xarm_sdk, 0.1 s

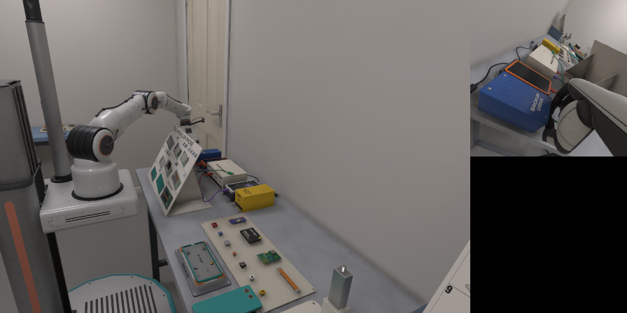R 554 413 33, 2 -6 -100, -11 -99 6, 0, tips 21 55 154, 26 82 158, 9 64 89, -14 61 79, -31 60 72. Base. Camera 96 -1028 590, 42 84 -33, 90 -44 4
arm.set_servo_cartesian([553.9, 413.0, 33.4, 176.6, -1.5, -6.3])
arm.set_gripper_position(0)
arm.move_thumb(20.5, 54.9, 154.2)
arm.move_index(25.8, 82.2, 157.8)
arm.move_middle(9.4, 63.8, 88.9)
arm.move_ring(-14.3, 61.0, 79.4)
arm.move_little(-31.2, 59.6, 72.4)
base.move(0.0, 0.0, 0.0)

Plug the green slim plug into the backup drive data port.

arm.set_servo_cartesian([558.9, 411.8, 33.3, 180.1, -1.0, -6.0])
arm.move_thumb(27.5, 76.6, 141.6)
arm.move_index(30.5, 58.5, 142.5)
arm.move_middle(9.3, 63.8, 88.8)
arm.move_ring(-14.6, 61.6, 79.5)
arm.move_little(-30.3, 58.8, 72.5)
base.move(0.0, 0.1, 0.0)
